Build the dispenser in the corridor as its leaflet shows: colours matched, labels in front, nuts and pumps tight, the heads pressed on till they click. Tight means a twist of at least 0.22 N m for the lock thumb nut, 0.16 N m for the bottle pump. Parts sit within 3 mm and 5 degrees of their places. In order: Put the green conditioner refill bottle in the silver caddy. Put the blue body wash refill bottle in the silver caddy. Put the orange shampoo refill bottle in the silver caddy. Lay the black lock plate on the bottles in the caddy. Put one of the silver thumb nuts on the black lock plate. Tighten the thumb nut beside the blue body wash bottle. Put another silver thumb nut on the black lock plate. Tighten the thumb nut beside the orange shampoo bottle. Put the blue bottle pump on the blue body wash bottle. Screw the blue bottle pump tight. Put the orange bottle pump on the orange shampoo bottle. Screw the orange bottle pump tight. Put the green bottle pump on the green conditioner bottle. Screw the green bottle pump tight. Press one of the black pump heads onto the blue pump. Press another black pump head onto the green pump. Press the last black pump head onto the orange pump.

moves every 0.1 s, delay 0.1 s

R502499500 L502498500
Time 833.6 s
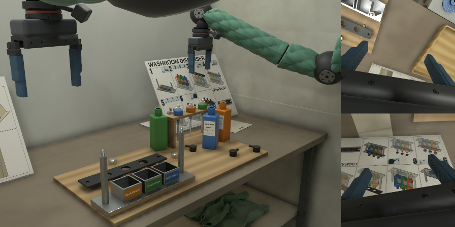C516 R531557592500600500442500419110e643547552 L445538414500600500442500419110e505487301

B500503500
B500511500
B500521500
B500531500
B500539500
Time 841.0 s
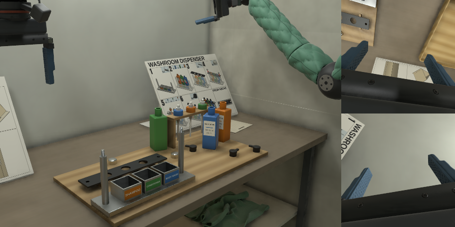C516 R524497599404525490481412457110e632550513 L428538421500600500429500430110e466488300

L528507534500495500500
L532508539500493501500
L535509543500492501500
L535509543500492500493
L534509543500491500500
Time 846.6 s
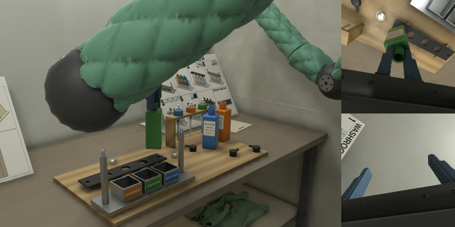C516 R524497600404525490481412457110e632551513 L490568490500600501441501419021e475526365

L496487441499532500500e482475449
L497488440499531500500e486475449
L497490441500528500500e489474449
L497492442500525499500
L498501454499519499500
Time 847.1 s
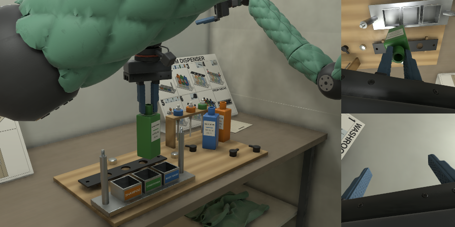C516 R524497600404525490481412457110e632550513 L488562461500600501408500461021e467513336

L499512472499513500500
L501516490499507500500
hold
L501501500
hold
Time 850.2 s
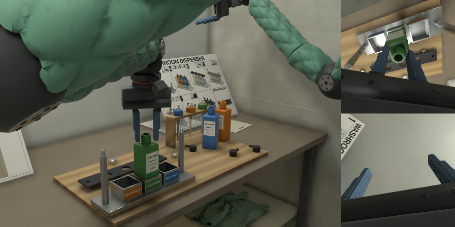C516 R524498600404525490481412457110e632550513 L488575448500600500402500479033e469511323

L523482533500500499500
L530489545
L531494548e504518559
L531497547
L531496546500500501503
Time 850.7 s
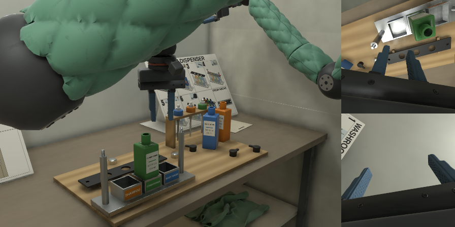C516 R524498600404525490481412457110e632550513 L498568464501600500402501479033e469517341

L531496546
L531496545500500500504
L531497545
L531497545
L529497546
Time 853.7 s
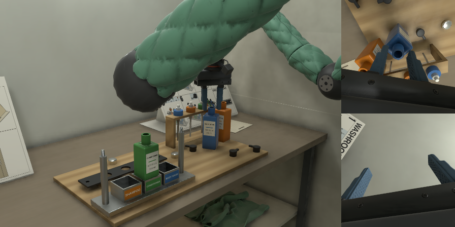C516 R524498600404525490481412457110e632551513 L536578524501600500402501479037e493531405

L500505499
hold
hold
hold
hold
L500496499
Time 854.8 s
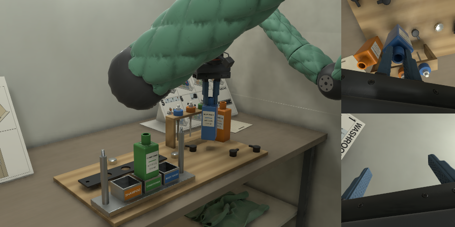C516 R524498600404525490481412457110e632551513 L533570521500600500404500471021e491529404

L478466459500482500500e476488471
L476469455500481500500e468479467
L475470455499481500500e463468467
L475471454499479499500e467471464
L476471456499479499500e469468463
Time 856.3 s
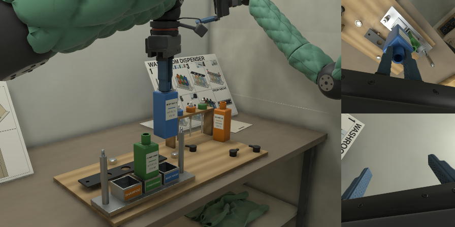C516 R524497599404525490481412457110e632550513 L499550459501600500471500404021e462503340

L501543500
L502529500
L502515500500500500500
L502504499
hold
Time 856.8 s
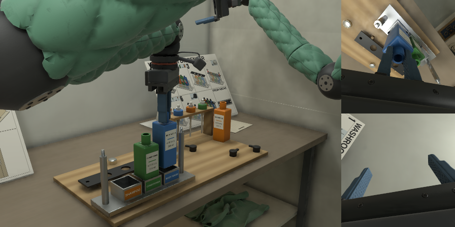C516 R524498600404525490481412457110e632550513 L499567459500600500474500404021e466511336

hold
hold
hold
L501498501
L502498501
L502498501
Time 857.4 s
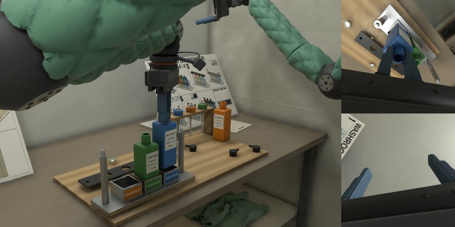C516 R524498600404525490481412457110e632550513 L499567459500600500474500404021e466511337

hold
hold
L501502499500501500500
L501506499500502500500
L501510499
L501512500e501503505
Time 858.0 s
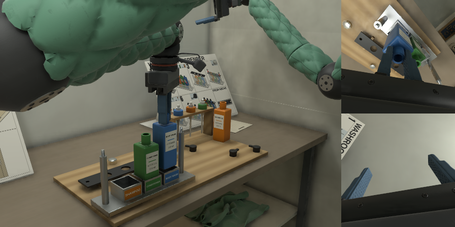C516 R524498600404525490481412457110e632550513 L499568459500600500472500404021e466511337

L502513500
L502513500
L502513500
L501511500
L501506500
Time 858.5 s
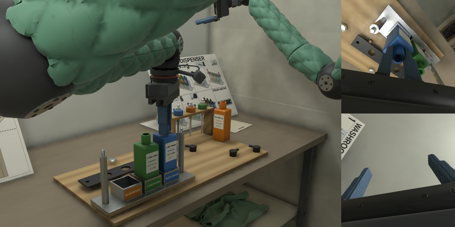C516 R524498600404525490481412457110e632550513 L499575459500600500472500404021e467513337

hold
hold
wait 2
L501499499500500500514
L501499499500500500512
hold
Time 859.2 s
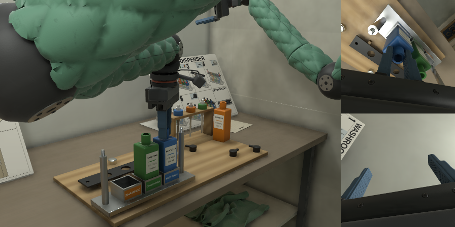C516 R524498600404525490481412457110e632550513 L499577459500600500472500404023e468514337

hold
L502496500
L502486501500501500500
L504475504500502500500
L511468517500505500500
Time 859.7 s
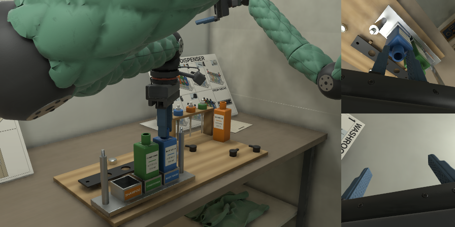C516 R524498600404525490481412457110e632550513 L499574459501600500471500404033e467513337

L520470532500508500500
L528480545500510500500e501506557
L531491550500511501500e505508563
L532498551500512501500e509509563
L532499551500512500503e513509563
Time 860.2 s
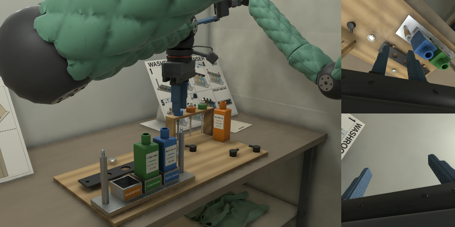C516 R524498600404525490481412457110e632550513 L510565478500600500456500410033e467514356

L531499550500513500500e515507561
L532499551501514500504e517504562
L532499550501513500500e518502560
L532498551501513500500e520500560
L531499550500513500500e522499559
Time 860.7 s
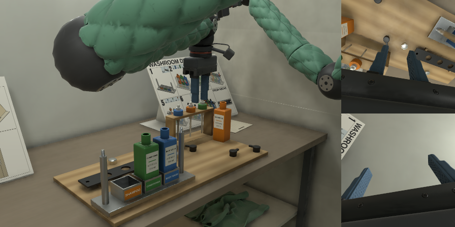C516 R524498600404525490481412457110e632550513 L526565505500600500437500422037e474517386

L530499550501513500500e524497557
L530500549501512500500e526496555
L531499550501512500500e529494555
L530501548501511500500e532494553
L527506544501509500500e532496547
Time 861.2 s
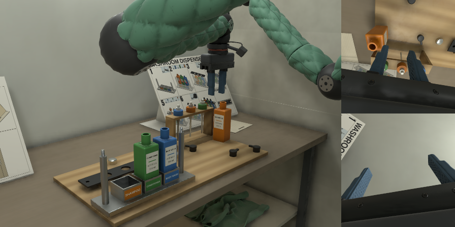C516 R524498600404525490481412457110e632551513 L541566532500600499421500438037e486515415

L519514529501506500500
L510519514501504500500
L501514502
hold
hold
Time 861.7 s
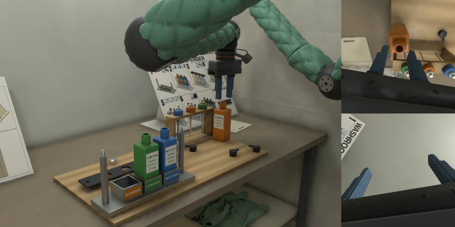C516 R524498600404525490481412457110e632551513 L548573543500600500416500445037e495515427

hold
L501499499
hold
L500499498
L500499497
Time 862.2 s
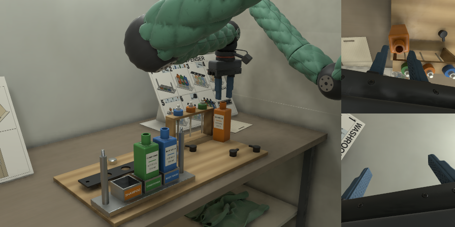C516 R524498600404525490481412457110e632551513 L548573543500600500417500445037e495515427

hold
hold
hold
hold
L501506498
L501514498
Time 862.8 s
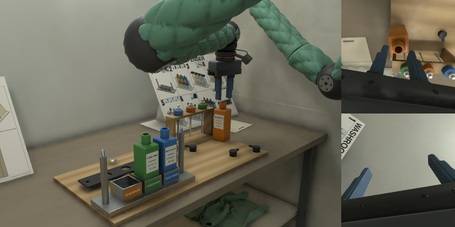C516 R524498600404525490481412457110e632551513 L548573542500600500417500445037e495516427

L501518498
L500515498500500500463
L500509498
L500501498
L500486498500498500500
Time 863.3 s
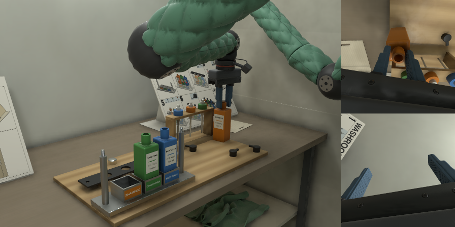C516 R524498600404525490481412457110e632551513 L548581542500600500417500445021e497519426

L498473495500496500500e496490505
L492461487500493500500e487487497
L485456477500490501500
L478459466500488500500
L473466459500486500500
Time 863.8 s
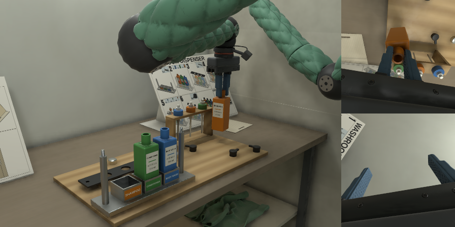C516 R524498600404525490481412457110e632551513 L545567538500600500422500437021e491515423

L469475454499485500500
L469480453499484500500e476498461
L469482453499483500500
L468482453500483500500
L468483453500482500500
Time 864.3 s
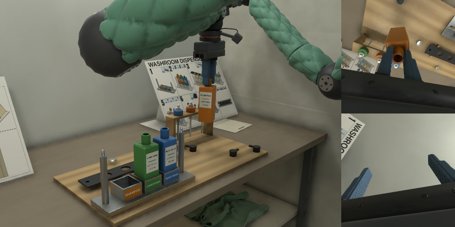C516 R524498600404525490481412457110e632550513 L530554516500600500442500419021e478514401

L467483451499481500500
L468482451499481500500e482495453
L468483452500481500500e483493453
L468483453500481500500e483489452
L468483453500481499500e479475453
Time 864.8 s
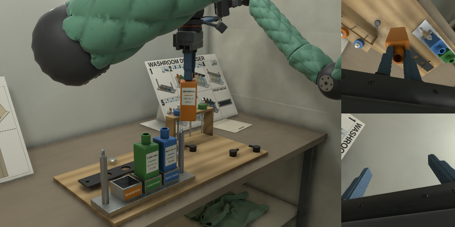C516 R524498600404525490481412457110e632551513 L514546492500600500471500404021e468512376

L468481452500481500500e480472451
L469482453499482500500e486479451
L469484453499482500500
L468485453500483500500
L468487452500483500500
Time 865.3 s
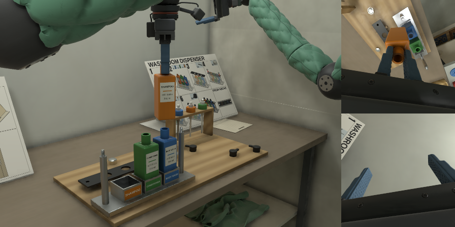C516 R524498600404525490481412457110e632551513 L497538468500600500504500400021e460502349

L469492452500484500500
L470503454499485500500
L471515456499486500500e505487453
L477531465500487500500e507493463
L484543476500488500500
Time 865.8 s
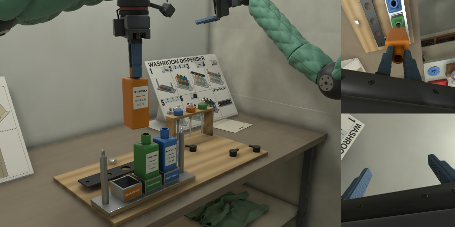C516 R524497599404525490481412457110e632550513 L481538444501600500531500405021e461494320

L493552489500492500500
L498553496500496501500
L502545500e510525504
L502531500
L502515500500500500500
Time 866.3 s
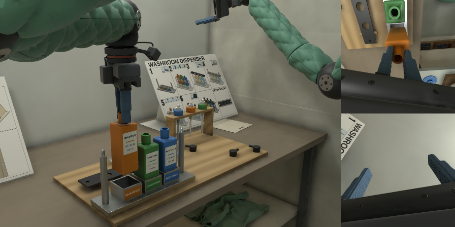C516 R524498600404525490481412457110e632550513 L476562437500600500542500409021e466499311

L502504499
hold
hold
hold
hold
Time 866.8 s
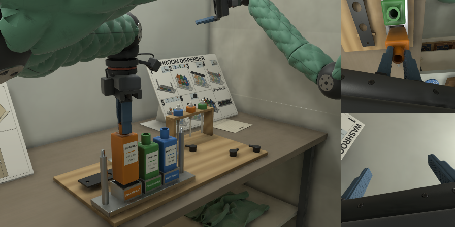C516 R524498600404525490481412457110e632550513 L477567437500600500543500409021e467501311

L501498501
hold
L502497501
hold
hold
L501499500
